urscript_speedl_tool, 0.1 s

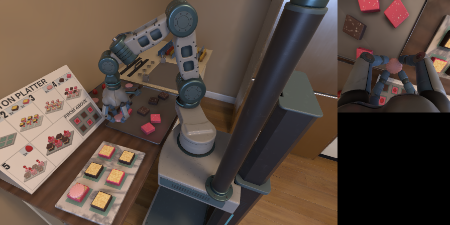R -200 563 609, -1 100 0, -70 0 -71, 41, tips 0 -30 157, 30 0 157, 0 30 157, -29 0 157. Base. Camera 645, 3 66 75, 100 -5 0

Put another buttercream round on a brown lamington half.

speedl(in_tool([0.177, 0.163, -0.007, 0.00, 0.00, -0.36]), a=5)
rq_move(214)
set_thumb([0.000, 0.000, 0.000])
set_index([0.000, 0.000, 0.000])
set_middle([0.000, 0.000, 0.000])
set_ring([0.000, 0.000, 0.000])
set_base([0.000, 0.000, 0.00])
